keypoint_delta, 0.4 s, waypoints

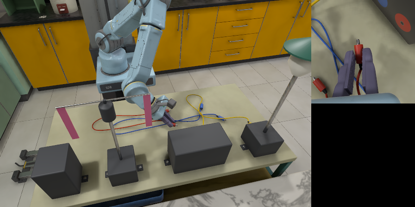R 39 569 500, 65 73 -20, -28 -1 -96, 12. Base. Camera 631, -2 68 73, 100 3 0

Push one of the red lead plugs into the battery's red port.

R514499517482498440478498468 B500500500
